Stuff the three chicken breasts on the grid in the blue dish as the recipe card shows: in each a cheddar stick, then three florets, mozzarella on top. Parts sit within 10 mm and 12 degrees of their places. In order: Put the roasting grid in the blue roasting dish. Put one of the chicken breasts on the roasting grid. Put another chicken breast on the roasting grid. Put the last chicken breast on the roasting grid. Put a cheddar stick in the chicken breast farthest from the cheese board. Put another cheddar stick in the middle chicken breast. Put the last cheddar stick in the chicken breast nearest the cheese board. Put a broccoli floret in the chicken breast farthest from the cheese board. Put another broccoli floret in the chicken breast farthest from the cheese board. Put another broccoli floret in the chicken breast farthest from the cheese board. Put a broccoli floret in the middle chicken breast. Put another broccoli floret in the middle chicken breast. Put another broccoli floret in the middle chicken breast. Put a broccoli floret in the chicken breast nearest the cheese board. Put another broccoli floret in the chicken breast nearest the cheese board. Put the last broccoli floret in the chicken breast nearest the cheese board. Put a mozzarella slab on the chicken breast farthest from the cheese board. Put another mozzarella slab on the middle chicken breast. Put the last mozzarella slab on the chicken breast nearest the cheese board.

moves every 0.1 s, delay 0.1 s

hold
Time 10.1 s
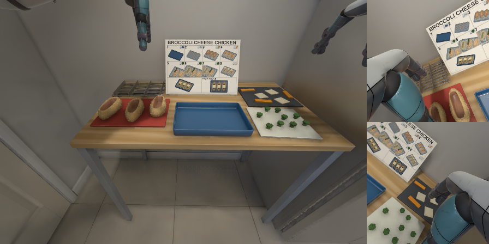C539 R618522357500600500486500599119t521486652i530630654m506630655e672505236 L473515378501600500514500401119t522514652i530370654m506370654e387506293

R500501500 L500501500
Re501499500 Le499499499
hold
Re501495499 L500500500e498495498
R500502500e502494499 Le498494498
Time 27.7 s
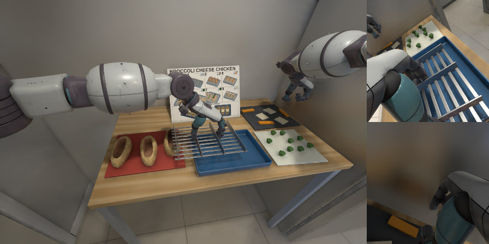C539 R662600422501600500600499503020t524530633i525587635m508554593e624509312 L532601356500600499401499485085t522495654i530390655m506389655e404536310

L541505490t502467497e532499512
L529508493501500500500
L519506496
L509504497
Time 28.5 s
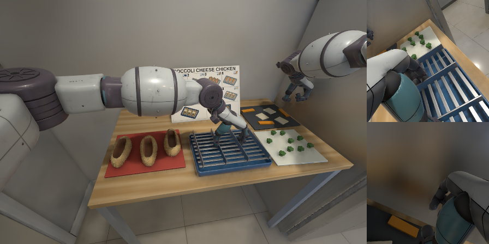C539 R662600422501600500600499503020t524530633i525587635m508554593e624509312 L552605352500600499401499486085t522495654i530390655m506389655e420536316

L501501500501501499500
L501504500t502467497i499521499
L501505500
L501504501
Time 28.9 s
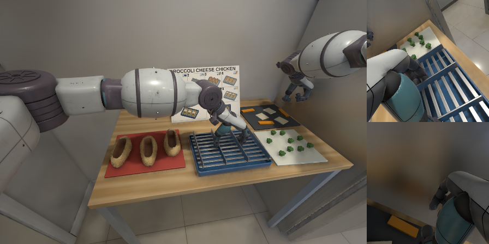C539 R662600422501600500600499503020t524530633i525587635m508554593e624509312 L552606352501600500401501486085t522495654i530390655m506389655e419537316

L501504501
L501505500t502469498
L500505500
L500504500
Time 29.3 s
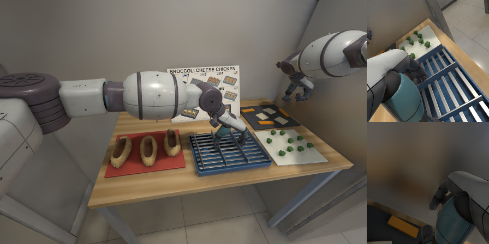C539 R662600422501600500600499503020t524530633i525587635m508554593e624509312 L553609352500600500401500486085t522495654i530390655m506389655e420539316

L500504500
L500505500e500500500
L500505500
L500504500
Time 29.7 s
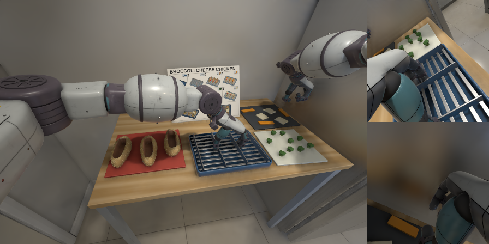C539 R662600422501600500600499503020t524530633i525587635m508554593e624509312 L553611352500600500401501486085t522495654i530390655m506389655e420540316

L500505499
L499505500
L499505500
L500505500
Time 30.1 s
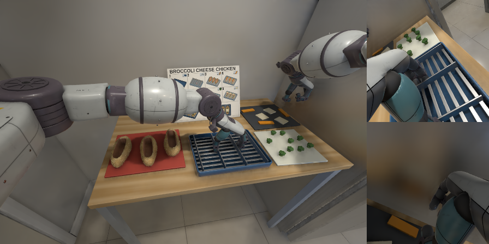C539 R662600422501600500600499503020t524530633i525587635m508554593e624509312 L553614352500600500401501486085t522495654i530390655m506389655e420541316

L500505499
L500504500
L500504500
L500505500
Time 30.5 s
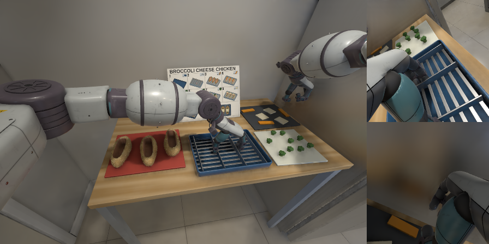C539 R662600422501600500600499503020t524530633i525587635m508554593e624509312 L553616352500600500401500486085t522495654i530390655m506389655e421542316

L500499500
hold
hold
hold
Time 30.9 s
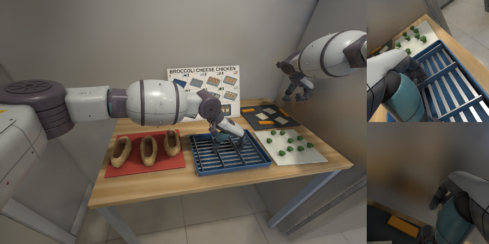C539 R662600422501600500600499503020t524530633i525587635m508554593e624509312 L553616352500600500401500486085t522495654i530390655m506389655e421543316

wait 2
L500500500t501482500i500511500m500506499
Lt500498500i500501500m500501500
Lt500501500i500499500m500499500
hold
Lt500500501i500499500m500499500
Lt500501500m500499500
Lt500504500i500496500m500495500
Li500495500
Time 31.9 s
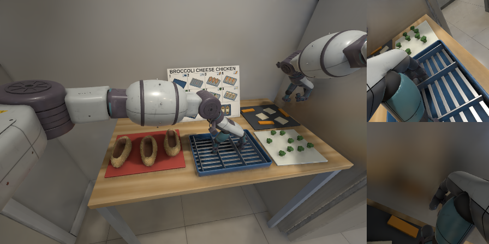C539 R662600422501600500600499503020t524530633i525587635m508554593e624509312 L553616352500600500401500486091t522498654i530387654m506387655e421543316

Li500496500m500497500
Lt500501500i500499500
L500495500
L500486500
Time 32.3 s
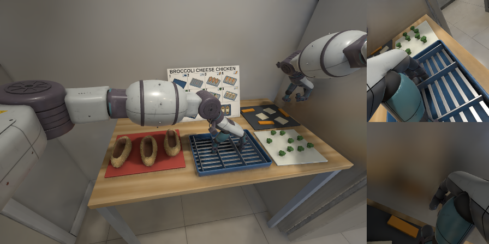C539 R662600422501600500600499503020t524530633i525587635m508554593e624509312 L553616352500600500401501486098t522501654i530383655m506383655e421543316

L500474500
L500464500e497479499
L492461500e491477497
L474468500500499500500e477482492
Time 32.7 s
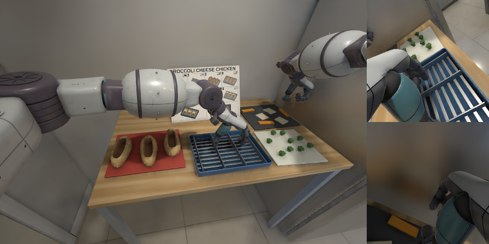C539 R662600422501600500600499503020t524530633i525587635m508554593e624509312 L553604352501600501401501486098t522501654i530383655m506383655e420538316

L459481499499498500500e462490486
L450491500t499499500e458496483
L447498500499499500500
L448500500499498500500
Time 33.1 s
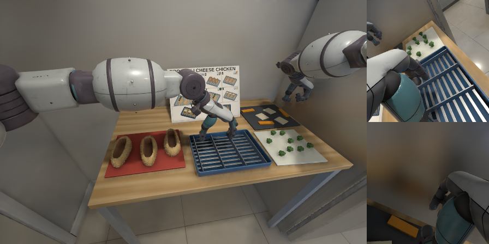C539 R662600422501600500600499503020t524530633i525587635m508554593e624509312 L535597352501600501401501484098t522501654i530383655m506383655e406533311

L449502499e458503477
L449502500500499501500e460502476
L448501500500498501500e462503475
L448501499e464504474
